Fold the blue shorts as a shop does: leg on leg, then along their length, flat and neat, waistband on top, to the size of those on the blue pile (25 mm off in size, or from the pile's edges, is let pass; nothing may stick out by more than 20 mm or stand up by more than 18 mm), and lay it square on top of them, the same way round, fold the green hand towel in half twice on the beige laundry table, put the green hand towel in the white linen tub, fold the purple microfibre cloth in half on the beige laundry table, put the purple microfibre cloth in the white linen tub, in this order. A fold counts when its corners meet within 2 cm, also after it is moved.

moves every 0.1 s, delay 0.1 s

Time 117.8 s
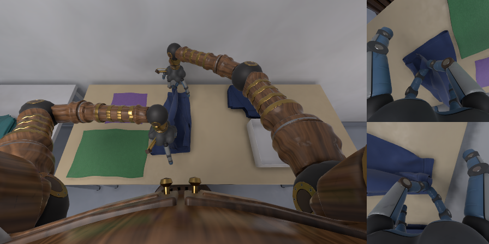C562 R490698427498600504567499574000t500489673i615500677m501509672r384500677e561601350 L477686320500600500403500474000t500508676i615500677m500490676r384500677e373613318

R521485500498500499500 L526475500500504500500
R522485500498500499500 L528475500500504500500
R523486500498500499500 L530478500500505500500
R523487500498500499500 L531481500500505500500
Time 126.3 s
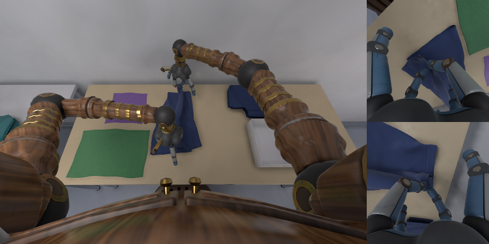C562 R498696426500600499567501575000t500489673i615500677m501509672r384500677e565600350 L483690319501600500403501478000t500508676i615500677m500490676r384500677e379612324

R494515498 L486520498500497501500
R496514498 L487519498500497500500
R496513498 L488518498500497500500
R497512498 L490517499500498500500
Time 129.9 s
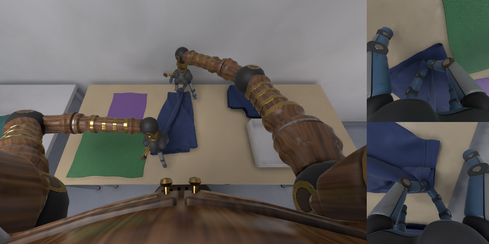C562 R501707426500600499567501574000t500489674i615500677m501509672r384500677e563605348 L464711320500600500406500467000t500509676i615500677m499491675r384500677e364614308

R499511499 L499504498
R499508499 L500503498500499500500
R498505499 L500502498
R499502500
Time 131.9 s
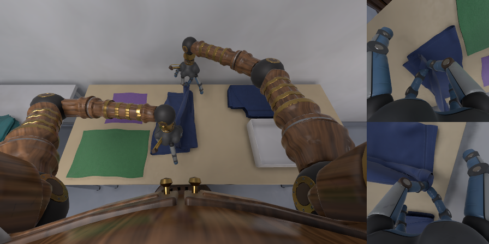C562 R512691427500600500567500574000t500489674i615500677m501509672r384500677e578598349 L485687320500600500403500476000t500508676i615500677m499490676r384500677e380612324

R517479500e512491501 L527479500500503500500
R516482499e511492500 L526481500500503500500
R516484499 L524483500
R515485500 L521485500500501500500
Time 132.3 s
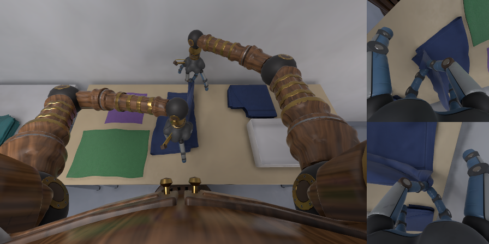C562 R519683427500600500567500575000t500489674i615500677m501509672r384500677e586594349 L496678320500600500402500480000t500508676i615500677m499490675r384500677e392611333

R513487500 L519488500500501499500
R510490499 L516490499
R508493499 L512492499500501500500
R504495499 L506495499
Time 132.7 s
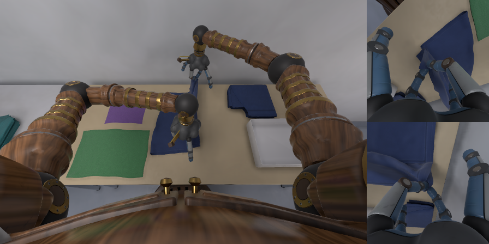C562 R524679427500600500567500575000t500489674i615500677m501509672r384500677e591592348 L504673320500600500402500481000t500508676i615500677m499490675r384500677e401610337

hold
hold
hold
hold
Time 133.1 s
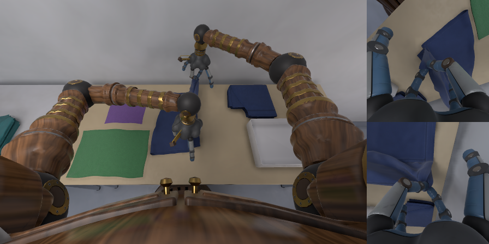C562 R525678427500600499567501575000t500489674i615500677m501509672r384500677e592592348 L505672320500600500402500482000t500508676i615500677m499490675r384500677e403610338

hold
L499500499
R500499499
hold
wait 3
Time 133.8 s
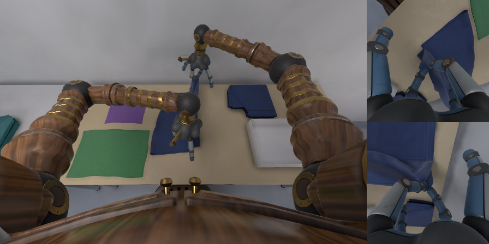C562 R525678427500600499567501575000t500489674i615500677m501509672r384500677e591592348 L504672320500600500402500482000t500508676i615500677m499490675r384500677e403610338

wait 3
R497500498 L496502499e495497500
R494502498 L492504498
R492503499 L489505498500499500500
R491504499 L487506498
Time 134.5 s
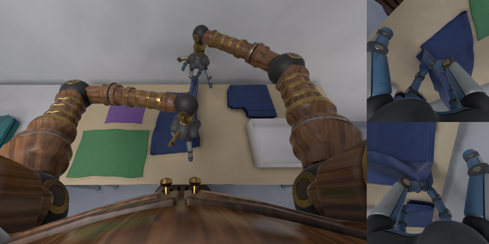C562 R523679427500600499567501574000t500489674i615500677m501509672r384500677e590592348 L502673320500600500402500481000t500508676i615500677m499490675r384500677e401609338

R490506498 L486508498500499500500
R489507498 L485510497500498500500
R488508498e484502503 L483512497500498500500
R488509498e484502503 L482513498501498500500
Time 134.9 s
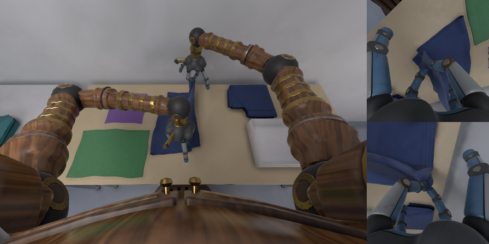C562 R519682427500600499567501574000t500489674i615500677m501509672r384500677e587594349 L496678320500600499402500479000t500508676i615500677m499490675r384500677e394611334

R488510498 L481514498500497500500
R487512498 L481515498500497500500
R488513498 L481516498500497500500
R488515498 L481518498500497500500
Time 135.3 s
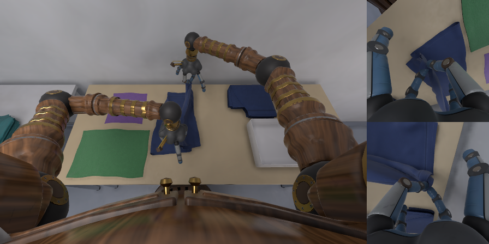C562 R513688427500600499567501574000t500489674i615500677m501509672r384500677e581595350 L488685320500600500403500475000t500508676i615500677m499490675r384500677e385612328

R489516498 L481518497500498500500
R490515498 L480518498500498501500
R491515498 L481518499500497501500
R492516498 L482519498500497500500
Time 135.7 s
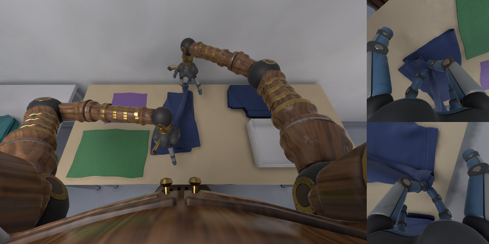C562 R508695426500600499567501574000t500489674i615500677m501509672r384500677e575599349 L479693320500600500404500471000t500508676i615500677m499490675r384500677e377613321

R493517498e482506500 L483519498500498500500
R494516499 L483518498500498500500
R496515499 L485517498500498500500
R497515498 L487517498500498500500
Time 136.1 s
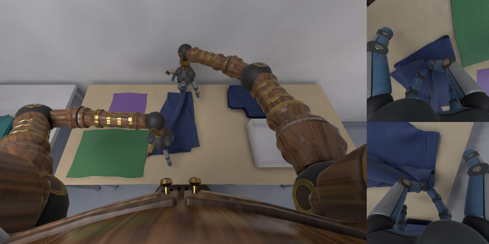C562 R505703426500600499567501575000t500489674i615500677m501509672r384500677e570602349 L471702320500600500405500468000t500508676i615500677m499490675r384500677e370614315

R498514498 L488517498e493499493
R498512499 L490516498500499501500
R499511499 L492514498500499501500
R500510499 L494512498500499500500
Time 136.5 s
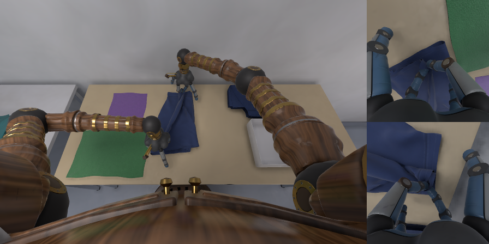C562 R503709426500600499567501574000t500489674i615500677m501509672r384500677e565605348 L466709320500600500406500466000t500508676i615500677m499490675r384500677e366614311

R501508499 L495509498500499500500
R501505499 L496507498
L498504498
R502499500
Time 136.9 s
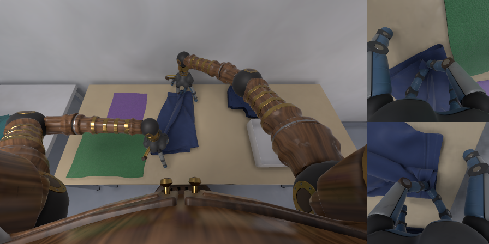C562 R503713426500600499567501574000t500489674i615500677m501509672r384500677e563607347 L464714320500600500406500465000t500508676i615500677m499490675r384500677e365615308

hold
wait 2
R502500500t500516489i503500499m499478483r497500499
R502501500t500505496i514500493m499491494r486500492 L500500498
R501501500t500491503i521500488m499510504r479500487 L499501498
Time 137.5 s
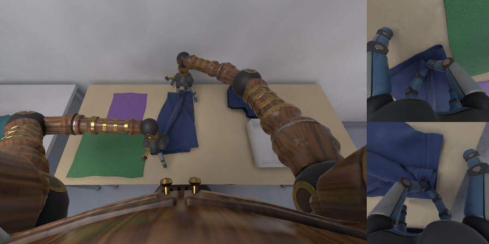C562 R503714426500600499567501574000t500489674i618500676m501509672r382500676e563608347 L464714320500600500406500465000t500508676i615500677m499490675r384500677e365615308

R500501499t500488505m499515507r479500486 L499501499
R497501498t500483506i516500489m500522508 L499501500
R494501498t500490503i512500491m500513504r492500494 L499501499
R491501498t500496500m500506501r495500496 L498501499
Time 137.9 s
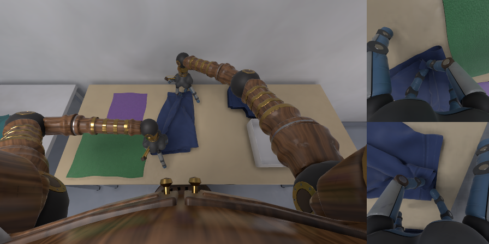C562 R502715426500600499567500574032t500473679i640500662m500526679r360500662e561608347 L463715320500600500406500465000t500508676i615500677m499490675r384500677e364615308

R488501498r496500497 L498501499
R485500498r496500497 L499501499
R483499498i502500498 L499501499
R483498498m500499500 L499500499
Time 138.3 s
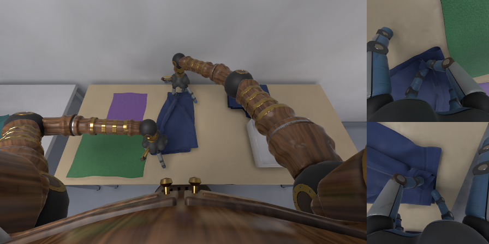C562 R496715426500600499567501575036t500472678i644500659m500528679r354500657e555608347 L462716320500600500406500465000t500508676i615500677m499490675r384500677e364615307

R482498498e472495499
R481499497
R481498497
R482497496
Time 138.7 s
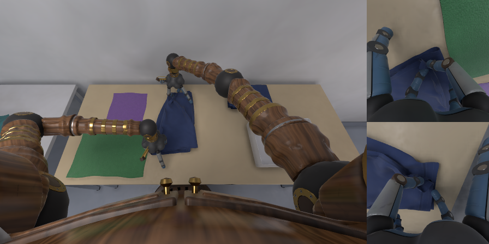C562 R487715426500600499567501574035t500472678i644500659m500528679r353500657e545607347 L462716320500600500406500465000t500508676i615500677m499490675r384500677e363615307

R483496496
R486495497
R490494497
R495496497
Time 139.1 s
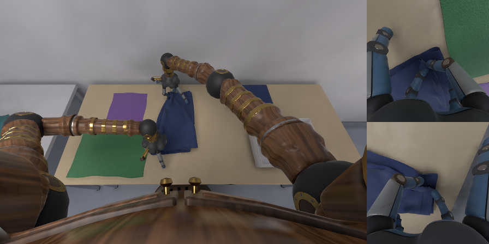C562 R480714425500600499567501575035t500472679i644500659m500527679r353500657e537606345 L462716320500600500406500465000t500508676i615500677m499490675r384500677e364615307

hold
hold
hold
hold
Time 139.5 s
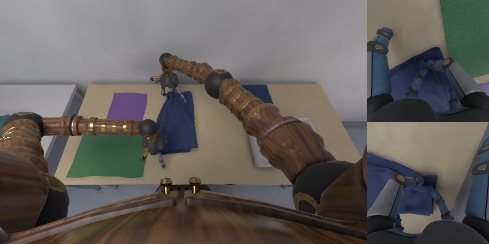C562 R479714425500600499567500575035t500472679i644500659m500527679r353500657e535606345 L462716320500600500406500465000t500508676i615500677m499490675r384500677e364615307

R502498498
R504497498
R504497497
hold
hold
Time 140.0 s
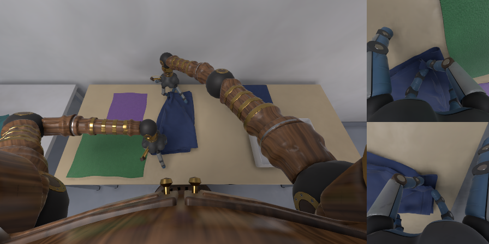C562 R479713425500600499567500575035t500472679i644500659m500527679r353500657e537606346 L462716320500600500406500465000t500508676i615500677m499490675r384500677e364615307

Rm500501500
R503498497500502500500t500499501m500502500 L501500499t500480486i504500498m501529478r496500498
R505498497500504500500t500497501m500503500 Lt500492494i515500492m501514490r484500491
R506499496500506500500t500497500m500503500 Lt500507501i520500489m501496501r483500490
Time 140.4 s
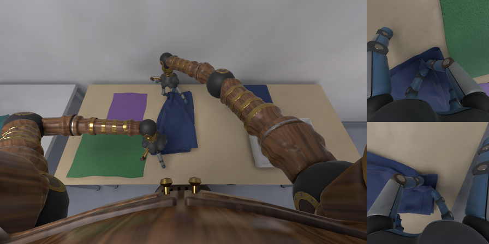C562 R480713425500600499568500574036t500472679i644500659m500528679r353500657e538606346 L462716320500600500406500465000t500508676i616500677m499490675r384500677e364615307

R505498494500507500500 Lt500509503i522500486m502492504r480500487
R504498493500508500500t500496500m500504500 Lt500515503i517500487m502485504r482500487
R504498493500509500500t500498500m500502500 Lt500507502m501491503r488500491
R502499491500509500500t500496500m500505500 Lt500507501m500491501r494500495
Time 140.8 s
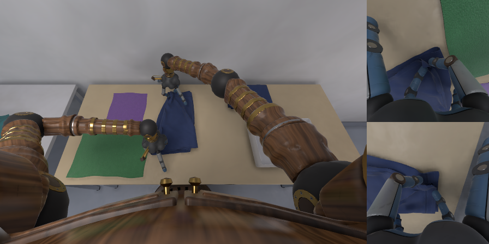C562 R481713423500600499575500566043t500468679i644500659m500531679r353500657e542607346 L462716320500600500406500465016t500519679i641500662m500483678r360500662e364615307

R501500489500508500500t500498500m500502500e506500500 Lt500501500m500497500
R501502489500508500500t500496500m500505500 L500500499t500504500m500495500
R500502491500507500500t500498500m500502500 L498501498m500497500
R498504492500505501500t500497500m500503500 L496501497
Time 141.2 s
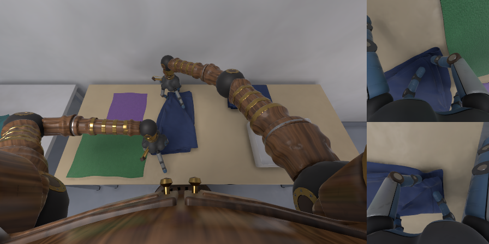C562 R481714420500600500583500556051t500464679i644500659m500535679r354500657e547607347 L462716320500600500406500465029t500524679i645500658m500475679r354500658e364615307

R497505494500504501500m500502500 L495501497
R495503496500502500500 L494501497
R492500497 L493501496
R491498498 L491500496
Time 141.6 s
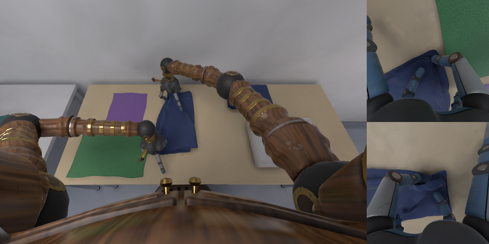C562 R479716418500600500586500550057t500462679i644500659m500538679r353500657e546609346 L459717319500600500406500465034t500527679i646500657m500473679r354500658e362614305

R490498498 L489499496
R489499498 L489499495
R489499498 L489499495
R488499498 L489499495
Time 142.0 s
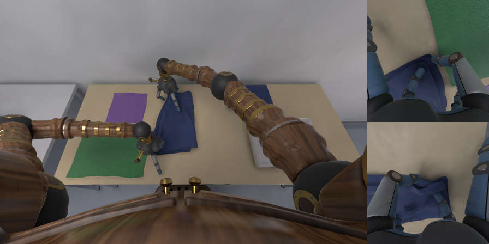C562 R474716418500600499586500550057t500461679i644500659m500539679r353500657e540609345 L454717317500600500406500465034t500527679i646500657m500473679r354500658e358612302

R488498498 L490500495
R489498498 L491499496
R490499498 L492498497
R492499498 L494498497
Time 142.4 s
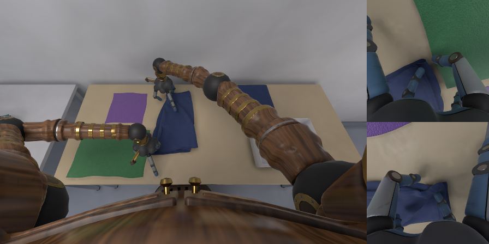C562 R469716418500600499586500550058t500461679i644500659m500539679r353500657e533608344 L450717316500600500406500465034t500527679i646500657m500473679r354500658e354609299

R494498498 L495498497
R497498498
hold
Rm501499499 L501499499
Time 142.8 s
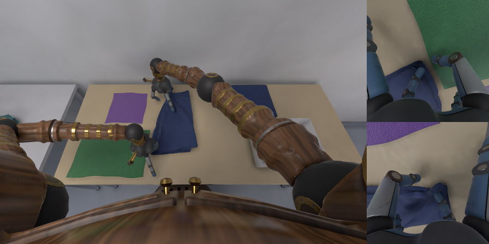C562 R466716418500600499586500550058t500461679i644500659m500539679r353500657e528607342 L447716315500600500406500465034t500527679i646500657m500473679r354500658e353607298

hold
hold
R502490498500499500500 L500494499500499500500t500502500m500498500
R502481498500498500500 L500489499t500508500m500492500
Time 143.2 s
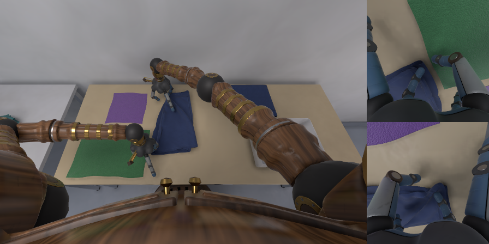C562 R466716418500600500586500550057t500461679i644500659m500539678r353500657e528607342 L447716315500600500406500465034t500527679i646500657m500473679r354500658e352607298

R503476498500498500500m501500500e512489509 L501486500
R504476498500497500500e511488508 L501485500500499500500
R505478499500495501500 L500484500500498500500
R508481499499491500500m500500501 L499484501500498500500
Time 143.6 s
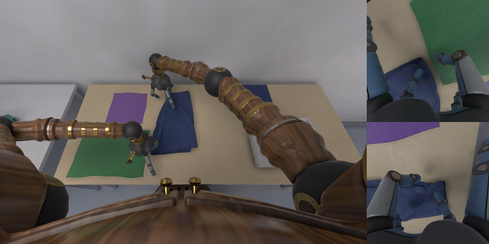C562 R466708418500600500584500554057t500461679i644500659m501538678r354500657e536604346 L447711315500600500407500464049t500534679i646500657m500466679r354500658e351605298

R513483500499489500500 L498485502500497500500
R518484500500488500500 L498486502500496500500
R525486501500487500500 L497487503500495501500
R529487502499487501500 L497487505500493501500
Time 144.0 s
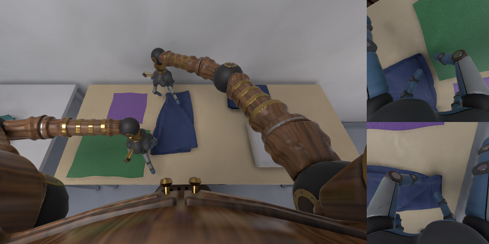C562 R471700418500600500575500566057t500461679i644500659m501539679r354500657e545601349 L446704316501600500409500460050t500535679i646500657m500465679r354500658e349602297

R534488502499487500500e529494504 L495487506500492500500
R536489502500486500500e531493504 L494488508500492500500
R536490502500486500500e530495502 L492488510500492500500
R536492501499486500500e527497500 L491488511501492500500
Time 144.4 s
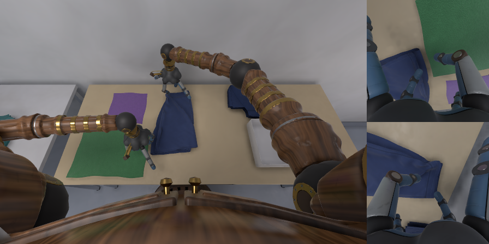C562 R485695419500600500559500581057t500461679i644500659m501539679r354500657e561599351 L443699319500600500414500449050t500535679i646500657m500465679r354500658e347599294

R535493502499486500500e525497499 L491489512500492500500
R536494502500486500500e525497499 L490490514500493500500
R537494501500486500500e526497498 L489492515500493501500
R537494501499487500500e525496497 L488492517500492501500
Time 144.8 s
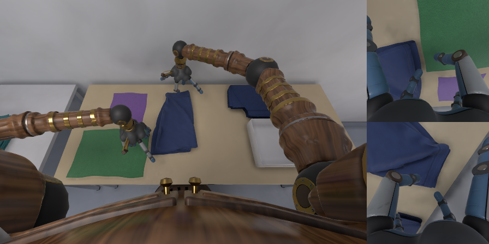C562 R500693420500600500540500592057t500461679i644500659m501538679r354500657e575597350 L439694325501600500421500439050t500535679i646500657m500465679r354500658e344597291

R537495501499487500500 L488493517500493500500
R537496501500488500500 L488494516501493500500
R535497501500489500500 L488495516501493500500
R534497500500489500500 L489496515500494500500
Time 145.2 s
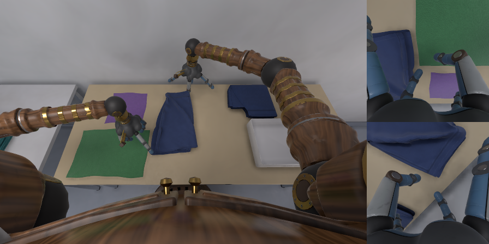C562 R516690421500600500520500598057t500461679i644500659m501538679r354500657e589596348 L433691333500600500428500431050t500535679i646500657m500465679r354500658e342594290

R531498500500490500500e517496496 L489497515500495500500
R529499501499492499500 L490498514500496501500
R524498501499493499500 L492499512501496501500
R520499500500494500500 L494499509501497500500
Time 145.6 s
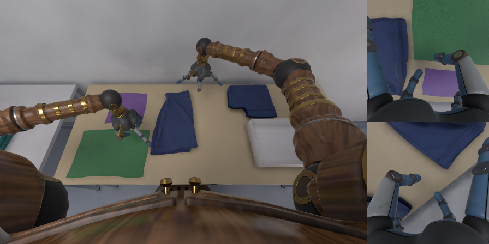C562 R530690421500600499505501600057t500461679i644500659m501538679r354500657e598595345 L428690341500600499434500425050t500535679i646500657m500465679r354500658e341593289

R512499499 L496499504500498500500
R504499498
L501499499
R501499499
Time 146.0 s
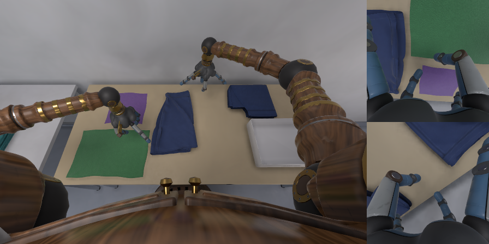C562 R535690421500600499499501600057t500461679i644500659m501538679r354500657e601595344 L426690343500600500437500423050t500535679i646500657m500465679r354500658e341593289

hold
hold
R501499500
R500500500
hold
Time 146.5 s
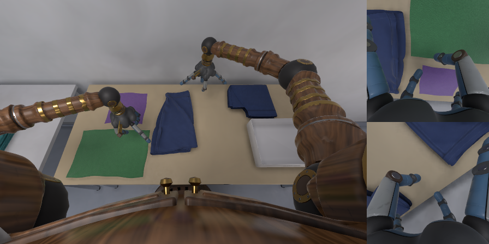C562 R535690421500600499500501600057t500461679i644500659m501538679r354500657e601595344 L426690343500600500436500423050t500535679i646500657m500465679r354500658e341593289

hold
R501499499
hold
R499499499500501500500t500506500i502500498m499494500 L502500498500501500500t500494500m500506500e501497505
R494499498500503500500t500511500 L504501497500502500500
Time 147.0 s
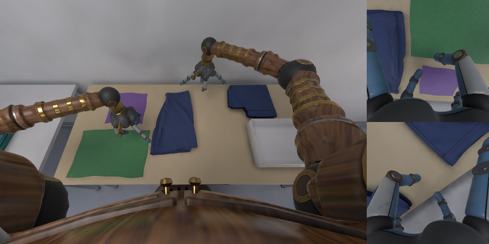C562 R535690422500600499500501600057t500462679i644500659m500538679r354500657e601595344 L426690343500600500436500423049t500534679i646500657m500466679r354500658e341593289

R488499497500506500500t500506500m500494500 L506502496501504500500t500494500m500506500
R484499496500508500500t500505500m500494500e487501504 L508503495501505500500t500498499m500502499
R482499496500509500500t500504499m500494498r501500501e485500505 L509504494500506500500t500492496i498500502m500511495r502500502
R480500496500511500500t500511495i499500500m500485493r506500505e483502505 L510505494500507500500t500498500i501500500m500503500r501500500
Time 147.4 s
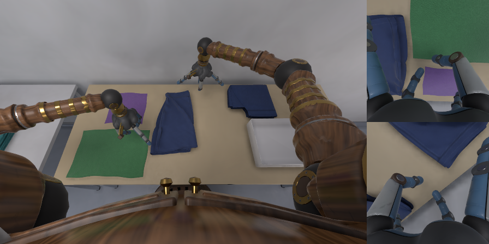C562 R529690421500600499510501600040t500471679i643500660m500530679r354500657e598595345 L428692342500600500432500427036t500527678i645500657m500472679r354500658e342593290

R477501496500512500500t500501500i504500496m500498500r501500500e481504504 L512505493500507500500t500496498i499500502m500507497r501500501
R476501495500513500500t500497501r499500499e479504505 L513505492500508500500t500490495i493500506m500515492r503500503
R475501495500514500500i503500497e479504504 L513506491500509500500t500502501i500501500m500497501r496500496
R474502494501515500500t500498501i503500497e478504505 L514507490500509500500i504500496r497500497
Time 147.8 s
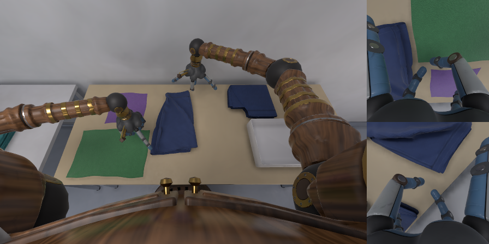C562 R519691419500600499529501596033t500473678i642500661m500526678r355500658e591596347 L433694339500600500423500436014t500518674i640500663m500485673r358500661e344594293

R473502494501515500500 L515507490500510500500t500507504i505500496m500490506
R473502494500516500500i503500497 L516506490500510500500i505500496
R474503495500517500500 L515507490500510500500
R473503495501517500500i506500495 L516507490500511500500i502500498
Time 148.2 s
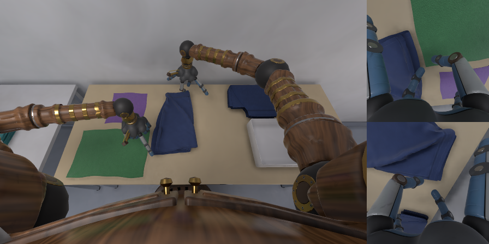C562 R506692418501600499552501586035t500472679i639500663m500527679r354500657e582598349 L440698334500600500414500448032t500526679i645500659m500474679r354500658e347596298

R473503494501516501500 L516507490500511500500
R475504494500516501500i507500493e476504502 L516508490500511500500
R477504494500517500500i503500497e475502502 L516508490500510500500
R477505495501517500500i502500498 L516507490500510500500
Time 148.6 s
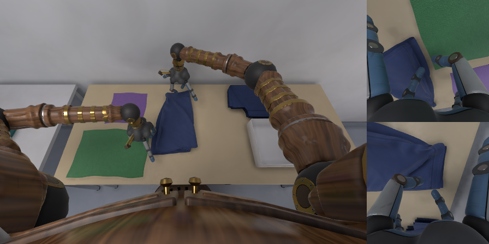C562 R494694416500600499572501569035t500472679i644500660m500527679r354500657e573600350 L446701330500600500407500464032t500526679i644500659m500474679r354500658e351597303

R478507495501516500500 L515507490500510500500i503500497
R480508495500516500500i505500496 L515507490500510500500
R482508494500515500500 L514506491500510500500
R483509495501514500500i502500498 L514506491500509500500
